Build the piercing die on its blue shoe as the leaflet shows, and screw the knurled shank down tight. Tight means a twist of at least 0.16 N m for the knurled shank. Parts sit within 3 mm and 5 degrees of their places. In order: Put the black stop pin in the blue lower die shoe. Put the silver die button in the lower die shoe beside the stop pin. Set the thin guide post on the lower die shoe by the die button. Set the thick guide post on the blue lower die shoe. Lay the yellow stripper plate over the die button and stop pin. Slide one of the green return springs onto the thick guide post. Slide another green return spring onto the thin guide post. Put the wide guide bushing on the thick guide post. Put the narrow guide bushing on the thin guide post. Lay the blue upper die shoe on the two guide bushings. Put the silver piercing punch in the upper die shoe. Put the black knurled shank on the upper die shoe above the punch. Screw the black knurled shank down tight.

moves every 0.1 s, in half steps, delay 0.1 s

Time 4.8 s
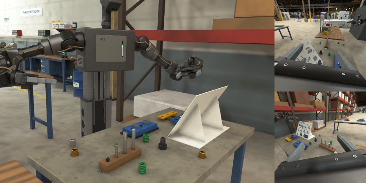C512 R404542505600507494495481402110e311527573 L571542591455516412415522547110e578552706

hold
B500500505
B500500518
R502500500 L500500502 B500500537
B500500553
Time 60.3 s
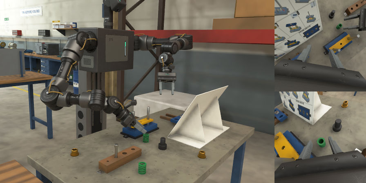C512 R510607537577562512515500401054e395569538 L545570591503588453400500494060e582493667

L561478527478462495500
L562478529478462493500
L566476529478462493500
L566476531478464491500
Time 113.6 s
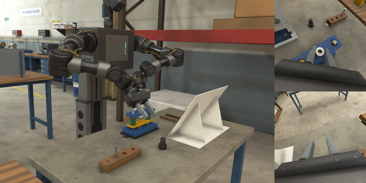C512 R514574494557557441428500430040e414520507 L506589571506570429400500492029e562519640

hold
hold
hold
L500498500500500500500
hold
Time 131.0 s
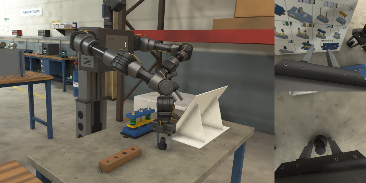C512 R532622519500600500583500444052e481522537 L563580597545558432416500445042e585510681

hold
hold
hold
R500498500
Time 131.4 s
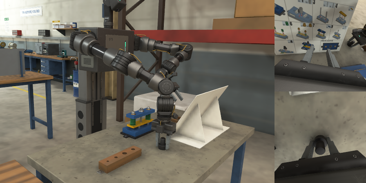C512 R532621519500600500583500444042e481521537 L563580596545558432416500445042e585510681

R500482500
R498462500
R498438500500494500500
R494428508500488500500
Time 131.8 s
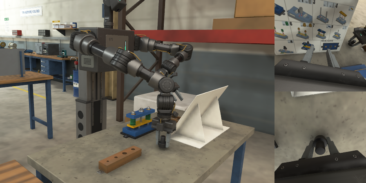C512 R532619518500600500583500444042e480519536 L564580596545558432416500445042e585510681

R486428531500480500500
R471436560500474500500
R460444582500466500500
R455444592500462502500
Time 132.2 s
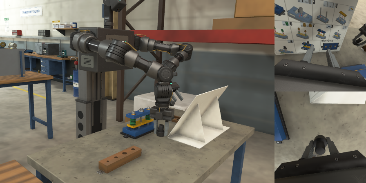C512 R530606523501600500589499454042e475509528 L563580596545558432416500445042e585510681

R455444594502458502500
R457446592502456502500
R457448590502456500500
R457448590500458500500
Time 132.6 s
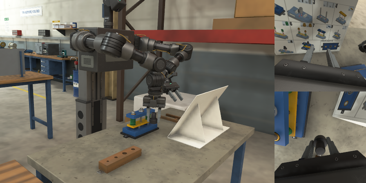C512 R520595542501600500598499482042e469500523 L563580596545558432416500445042e585510681

R455446592500458500500
R455444596500458502500e515450513
R455448598500462502500e525442525
R457458592500468502500e530450529
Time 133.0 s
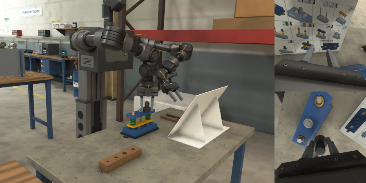C512 R512585560501600500600499509042e469493523 L563580596545558432416500445042e585510681

R466486572502476502500e525480525
R476510547502484502500
R487528523
R496528508
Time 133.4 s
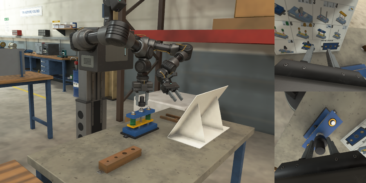C512 R506583572500600500597500524042e474487527 L563580597545558432416500445042e585510681

R500520502
hold
R500500502
hold
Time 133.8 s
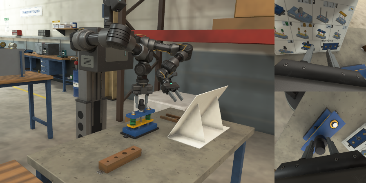C512 R506587572500600500597500524042e475491528 L563580596545558432416500445042e585510681

hold
hold
R500500500
R502502502
R502506502
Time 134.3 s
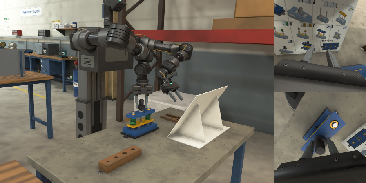C512 R506587572500600500597500524042e475491528 L563580596545558432416500445042e585510681

R500506502
R498506500
R498506500
hold
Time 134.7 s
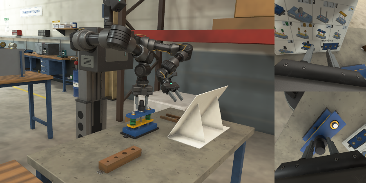C512 R506589573500600500597500524042e475492528 L563580596545558432416500445042e585510681

R500502500
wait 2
R500502500500514500500
R500502500500540500500
R500502500500570500500
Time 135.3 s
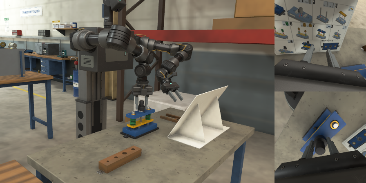C512 R506589573500600500598500522042e475492528 L563580597545558432416500445042e585510681

R500502500500596500500
R500502500500610500500
R500502500500618500500
R500502500500618500500
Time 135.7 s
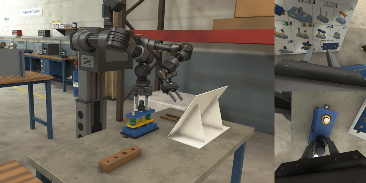C512 R506589573500600500595500468042e475495527 L563580596545558432416500445042e585510681

R500502500500618500500
R500502500500618500500
R500502500500620500500
R500502500500620500500
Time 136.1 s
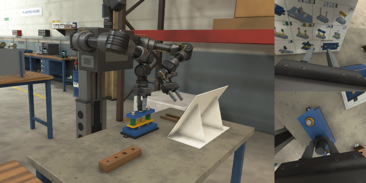C512 R506589573500600500555500416042e474498526 L563580597545558432416500445042e585510681

R500502500500620500500
R500502500502618500500
R500502500502618500500
R500504500502618500500
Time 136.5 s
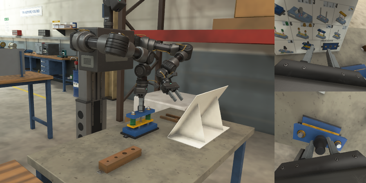C512 R506589573500600500472500404042e473501526 L563580597545558432416500445042e585510681

R500504500500618500500
R500502500500618500500
R500502500502618500500
R500504500502618500500
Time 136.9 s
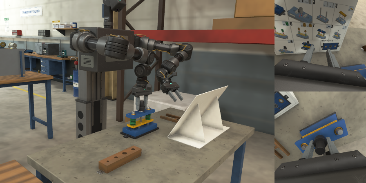C512 R506589573500600500419500442042e473504526 L563580597545558432416500445042e585510681

R500504500500618500500
R500502500500618500500
R500502500500620500500
R500502500500618500500
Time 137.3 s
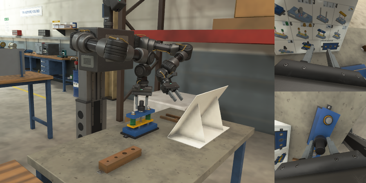C512 R506589573500600500403500523042e472507526 L563580597545558432416500445042e585510681

R500504500500618500500
R500504500500618500500
R500502500500620500500
R500502500500620500500
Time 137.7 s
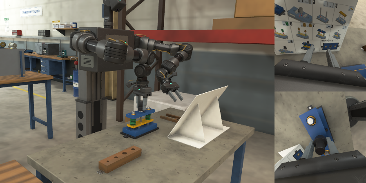C512 R506589573500600500445500584042e472509526 L563580597545558432416500445042e585510681

R500502500500610500500
R500502500500584500500
R500502500500556500500
R500502500500530500500
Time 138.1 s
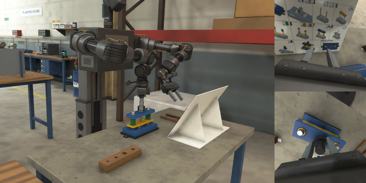C512 R506589573500600500511500599042e472509526 L563580597545558432416500445042e585510681

hold
hold
hold
R500498500
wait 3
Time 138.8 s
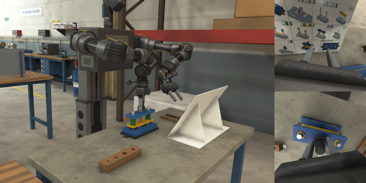C512 R506589573500600500524500597042e472509526 L563580596545558432416500445042e585510681

R500502500500472500513e504474500
R500502500500442500500e510444503
R500504500500410500500e512436505
R500502500500390500500
